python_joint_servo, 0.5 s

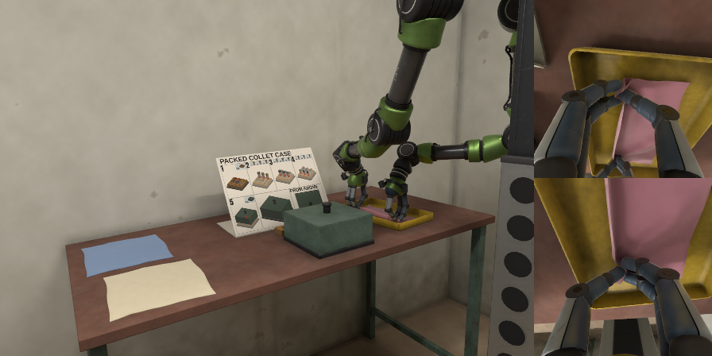R joints -25 -10 95 36 -70 108, 361 -26 25, -1 -3 -100, -2 -100 3, 0, tips 0 -5 142, 12 6 145, -12 7 145. L joints -21 24 53 39 -67 97, 556 -27 26, 0 3 -100, -2 -100 -3, 0, tips 0 3 141, 12 -9 144, -12 -7 144. Torso joints 804. Base. Camera -539 1105 474, 82 -53 -20, -55 -84 -4
right.servo_j([-0.443, -0.175, 1.655, 0.628, -1.222, 1.891])
right.gripper.move(0.000)
right.move_thumb(0.000, -0.005, 0.142)
right.move_index(0.012, 0.006, 0.145)
right.move_middle(-0.012, 0.007, 0.145)
left.servo_j([-0.368, 0.412, 0.927, 0.685, -1.169, 1.699])
left.gripper.move(0.000)
left.move_thumb(0.000, 0.003, 0.141)
left.move_index(0.012, -0.009, 0.144)
left.move_middle(-0.012, -0.007, 0.144)
torso.move(0.804)
base.move(0.000, 0.000, 0.000)

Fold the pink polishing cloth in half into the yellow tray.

right.servo_j([-0.469, -0.163, 1.636, 0.628, -1.201, 1.906])
right.move_thumb(0.000, 0.013, 0.131)
right.move_index(0.012, -0.009, 0.137)
right.move_middle(-0.012, -0.009, 0.137)
left.servo_j([-0.353, 0.407, 0.924, 0.687, -1.173, 1.681])
left.move_thumb(0.000, -0.013, 0.132)
left.move_index(0.012, 0.004, 0.138)
left.move_middle(-0.012, 0.009, 0.137)
